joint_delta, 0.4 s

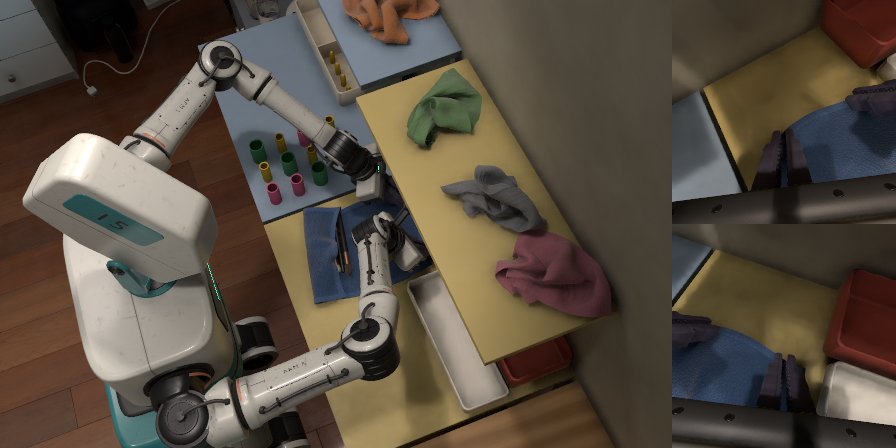R joints 92 2 -117 78 65 -54 79, 584 49 19, 49 11 -86, 21 -98 0, 7. L joints 94 42 -119 95 -111 38 -137, 592 181 19, 46 -21 -86, -41 -91 0, 8. Torso joints 303. Base. Camera 267 -600 1515, 9 46 -88, 93 -35 -9

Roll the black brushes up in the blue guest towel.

R497493502491506497494495 L498495501499503503501495 B500500500
